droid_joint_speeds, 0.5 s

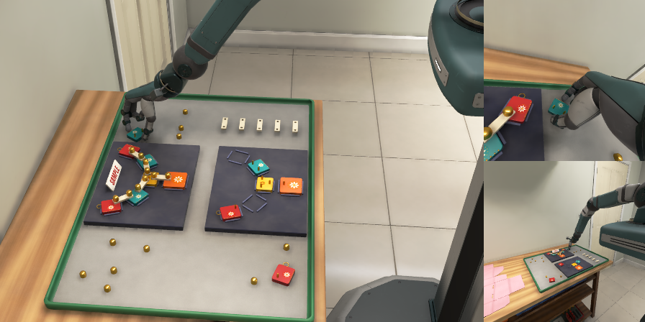R joints 10 87 60 -7 29, 756 -96 23, 17 27 -95, 84 -55 0, 24, tips 15 20 124, 15 74 125, 6 43 74. Torso joints 875. Base. Camera 392 1045 945, 8 -75 -66, -100 -10 -1

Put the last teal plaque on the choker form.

[0.00, 0.00, -0.01, 0.00, 0.00, 0.96, -0.001, 0.013, 0.000, 0.000, -0.014, 0.000, 0.000, 0.000, 0.000, 0.000, 0.000, 0.000, 0.000]
